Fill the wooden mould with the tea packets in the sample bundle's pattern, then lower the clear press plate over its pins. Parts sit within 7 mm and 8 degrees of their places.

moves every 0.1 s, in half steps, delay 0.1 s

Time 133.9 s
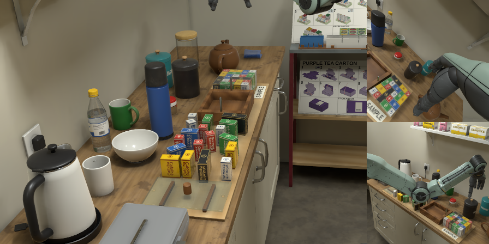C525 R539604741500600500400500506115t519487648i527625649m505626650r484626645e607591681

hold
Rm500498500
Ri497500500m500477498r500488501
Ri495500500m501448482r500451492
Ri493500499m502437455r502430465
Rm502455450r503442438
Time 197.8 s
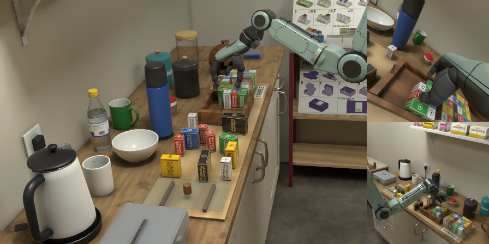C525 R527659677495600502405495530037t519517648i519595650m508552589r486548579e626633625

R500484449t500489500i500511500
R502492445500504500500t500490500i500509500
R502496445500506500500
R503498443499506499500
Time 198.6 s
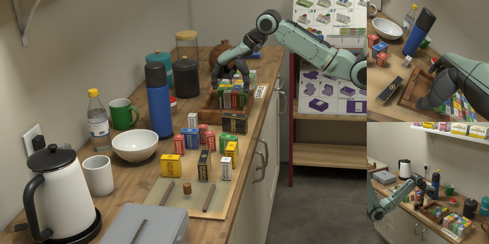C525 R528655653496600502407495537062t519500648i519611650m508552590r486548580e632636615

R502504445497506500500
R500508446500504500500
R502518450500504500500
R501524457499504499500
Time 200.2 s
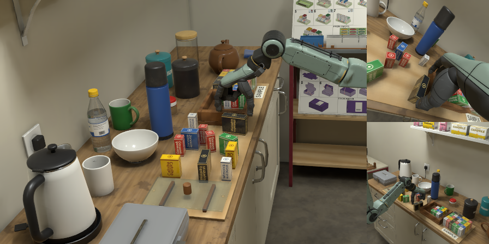C525 R529667633496600502411496545062t519500648i519611650m508552590r486548580e641637609

R500518500t500506500i500496500
R501510499t500506500
Rt500506500i500496500
R500500500t500505500i500496500
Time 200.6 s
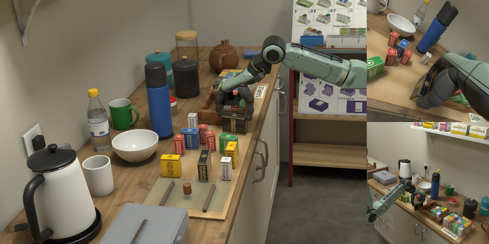C525 R529671633497600502411496545055t519506648i519608650m508552590r486548580e642637609

Rt500505500i500496500
Rt500503500i500498500m500500499
Rt501507500i501494500m500500497r500501497
Ri501493500m500500496r500500496
R500496500t500509500i500491500m500500496
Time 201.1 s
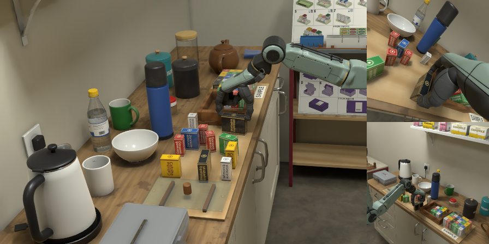C525 R529671633496600502411496545052t520508648i520606650m508552588r486549578e642637609

R500482500t500509500m500500496r500500497
R500464500m500500496r500500497
R500436503500498500500m500500496r500500497
R499414504500494500500m500500496r500501497
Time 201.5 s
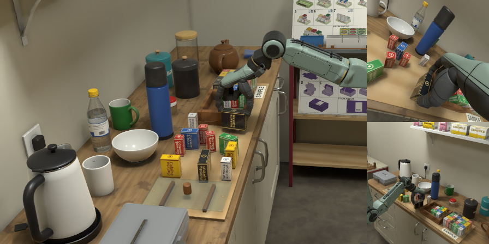C525 R529665633496600502411496544051t519509648i519606650m508552582r486549574e641637609

R501402511499490499500m500500496r500501497
R501404523499490499500
R504426549500490500500m500501497r500501497
R505454578500490500500
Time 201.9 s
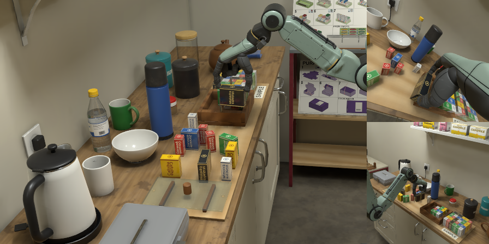C525 R529645637495600501408495538051t519509648i519606650m508552578r486550570e633636612

R506478595500492497500
R506494600500492497500t500509500m500501499r500501499
R506512597500492500500
R505524586500492500500
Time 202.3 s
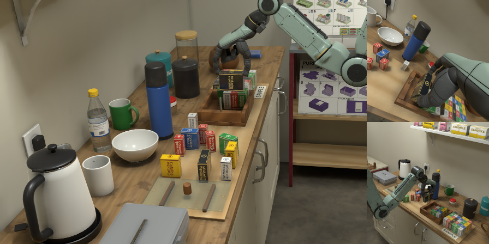C525 R530641658496600501405496532052t519509648i519606650m508554576r486551568e626634619

R504532555501494501500
R503532524501496501500
R502520507
hold
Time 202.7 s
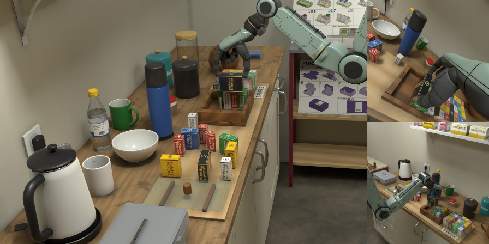C525 R531648669496600500404496527052t519509648i519606650m508554576r486551568e626633624

hold
hold
R501506499501500499500
R503512497
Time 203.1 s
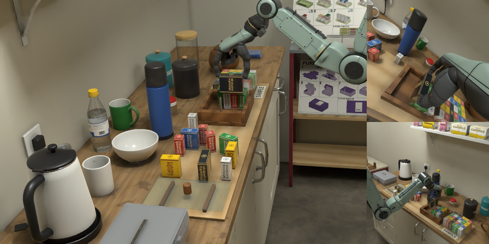C525 R531648669496600501404496528052t519509648i519606650m508554576r486551568e627634623

R503522497
R501528499
R500530500
R501530501
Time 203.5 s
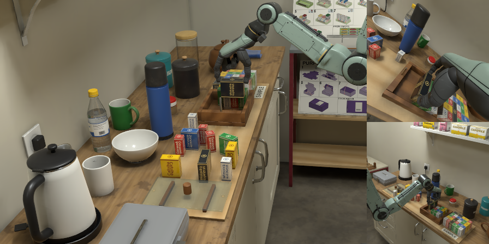C525 R532653668497600501404497527052t519509648i519606650m508554576r486551568e628634622

R501532501
R500532500
R500534500
R503536500
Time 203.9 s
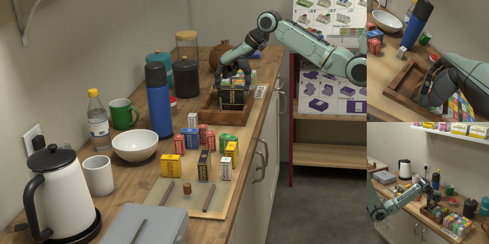C525 R532661669497600501404497527052t519509648i519606650m508554576r486551568e631635621

R503528500
R503518500t500507500i501493500
R501510501t500502500i500498500
R500506500t500499500i500501500
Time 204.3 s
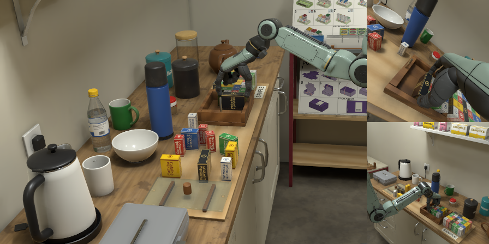C525 R532666669497600501404496527052t519509648i519606650m508554576r486551568e633635619

R500502500
Rt500499500i500501500
Rt500499500
R500500500t500497500i500503500
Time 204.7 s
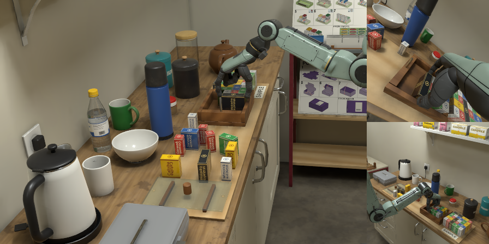C525 R532667669497600501404496527055t519507648i519608650m508554576r486551568e633636619

Rt500493500i500507500m500499504r500499503
Rt500492500i500507500m500498508r500498507
Ri500503500m500498509r500497508
Rm500500507r500499507
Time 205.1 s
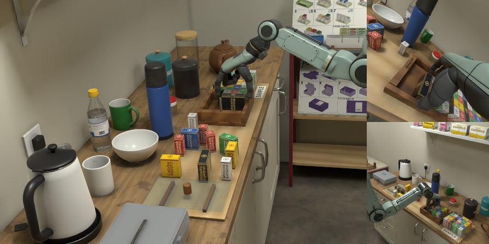C525 R532667669497600501404496527065t519500648i519615650m508552582r486549573e633636619

R500498500t501504500i501497500m500501507r500499506
R500490500t501508500i501494500
R500480500500498500500t500510500i500491500
R497468494500496500500t500511500i500490500
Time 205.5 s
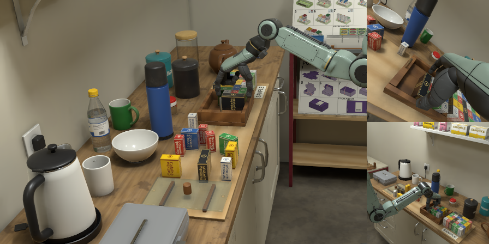C525 R532665669497600501404496527058t520504648i520610650m508553590r486548580e633635619

R494458483500494500500t500511500i500490500
R486460465500490500500t500511500i500490500
R479468449500488500500t500511500i500489500
R476480437500488500500t500509500i500489500
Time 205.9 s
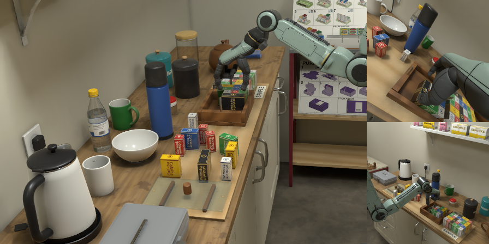C525 R530657663496600501402496521038t520518648i519597650m508553590r486548580e631635620

R474490433500486500500t500509500i500489500
R473496432499486499500t501500500i500498500m500500499r500501499
R473498432497488500500t500504499i500494499m500499496r500500497
R473500432499488501500t500499500i500498500m500499500r500501500
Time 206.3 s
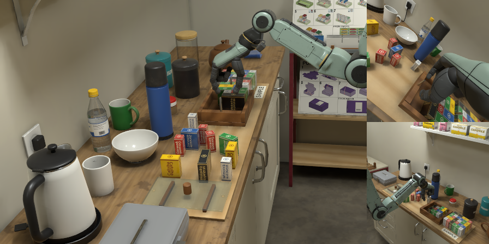C525 R524655648497600501401496512026t520525648i520587650m508553589r486548579e628635618

R474500433500488500500t499503500i500497500m500500501r500500501
R474500433500488500500t500500501i500501500
R474500433499486501500t500505500i500496500m500500499r500500498
R473500432499486501500t500501500i500499500m500500501r501500500
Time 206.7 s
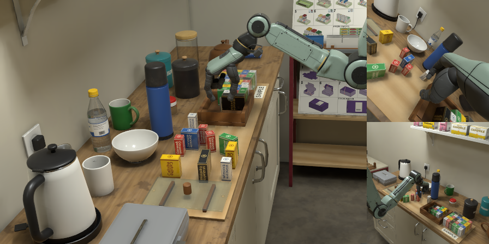C525 R518655633496600501400496502023t520527649i520584649m508552589r486549580e626634615

R473500432497488500500t500503500i500499500m500500501r501500500
R474500433497488500500t500499500i500501500r500500501
R474502433499488501500
R474508433499488501500t500499500
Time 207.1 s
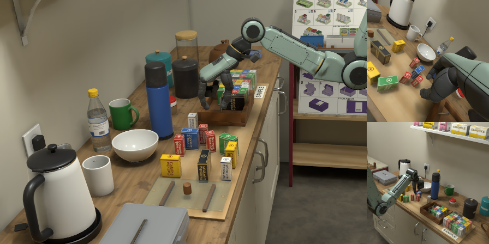C525 R512655618496600500400496493020t520529649i520584650m508552590r487549579e622634613

R476516437500488500500
R481526453500488500500
R486534468499490501500
R494532483499494501500
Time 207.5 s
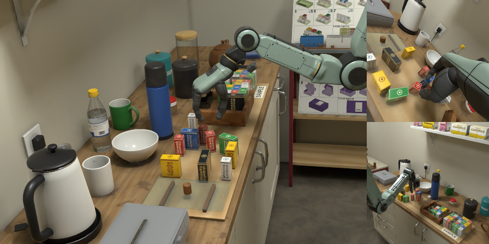C525 R507660606497600500401497484021t520528649i520584650m508552590r487549579e619633610

R500524494499496501500
R501512499
hold
hold
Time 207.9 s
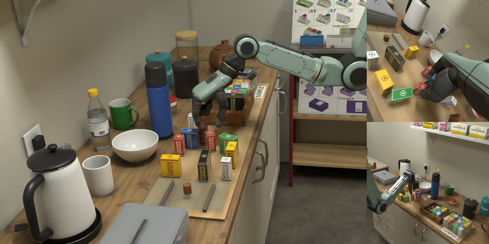C525 R507664604496600499402496481021t520528649i520584650m508552590r487549579e620633610

R499510499
R499524499
R500528500500498500500
R500526500t500502500
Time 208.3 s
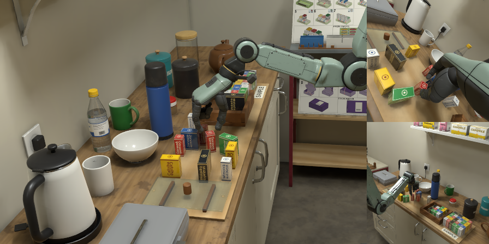C525 R507668604496600499402496481021t520528649i520584650m508552590r487549579e621633610

R500518500t500505500i500497500
R500510500
Rt500504500i500497500
Rt500504500i500497500
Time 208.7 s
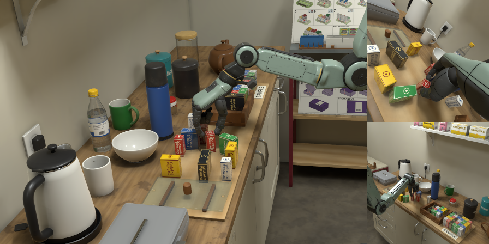C525 R507671604496600499402496480015t520533649i520581650m508552590r487549579e621633610

Ri500497500
Rt499503500i500496500
Rt500499500i500501500
Rt500503499i500497499m500500499
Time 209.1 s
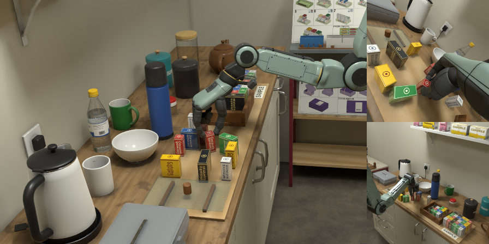C525 R507671604496600499402496480011t519535649i520579650m508552590r487549579e621633610

R500498500t501507498i501494498m500499496r500500496
R500484500
R500466500i501494499m500500496
R500442500m500500496r500500497
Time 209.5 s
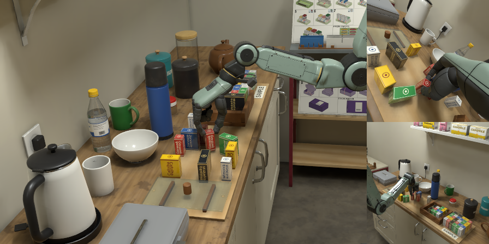C525 R507669604496600499402496480010t520536648i521578649m508551586r487549576e621633610

R502422504500502500500m500500496r500500497
R509418519500506500500m500500496r500500497
R520428537500512497500t500506499m500500496r500501497
R532454559500516497500
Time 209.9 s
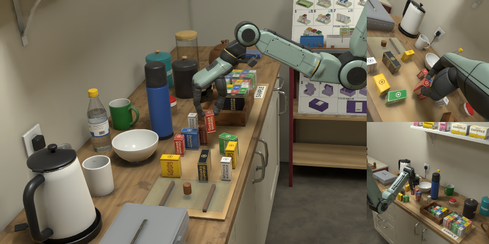C525 R508652607495600500401495484010t520536648i521578650m508552581r487549572e618632610

R541480580500518500500m500500497r500501497
R547494588500520500500
R547498588500522497500t501507499i501494499m500501498r500501498
R545500587500520497500
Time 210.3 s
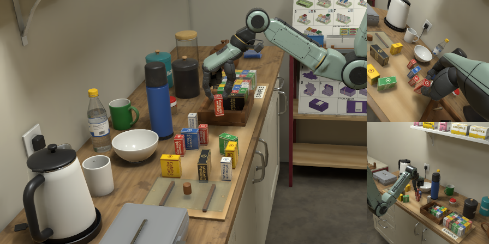C525 R517648624495600500400495498010t519536648i521578650m508552577r487550569e623634613

R545502587501520499500t501507498m500502499r500502499
R545502587501520499500
R545500587501520499500
R544500586501520499500
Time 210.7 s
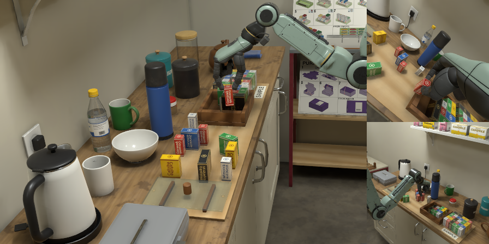C525 R527648644496600500401496514010t520537648i521579650m508554576r487552568e629635616

R540502577501518499500
R530502557501514499500
R520500537503510500500
R509500519
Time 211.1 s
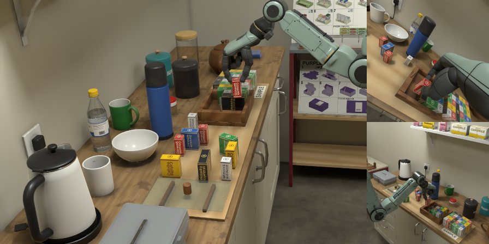C525 R535648658496600500403496525010t520537648i521579650m508554576r487552568e632635618

hold
hold
hold
R503506497503504506500
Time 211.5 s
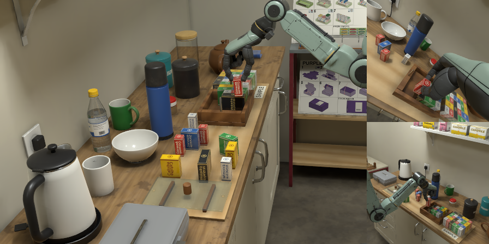C525 R536648660496600501404496527010t520537648i521579650m508554576r487552568e632635618

R507512495505506510500
R508520494503504508500
R504526498
R501532501
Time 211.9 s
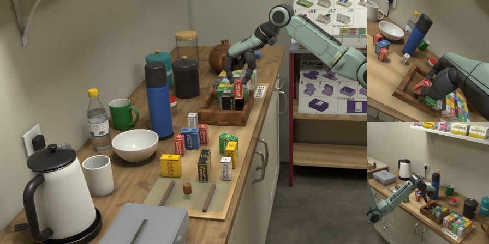C525 R537651659491600504405490529010t520537648i521579650m508554576r487552568e638637615

R500534503
R500534503
R500532500
R501534499
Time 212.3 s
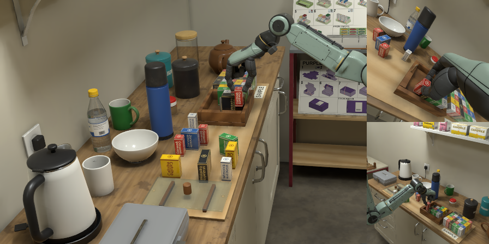C525 R537659660491600504405490529010t520537648i521579650m508554576r487552568e640637614

R503536500
R503528500
R501518501t501504499i500494499
R500510500t500501500i500498500
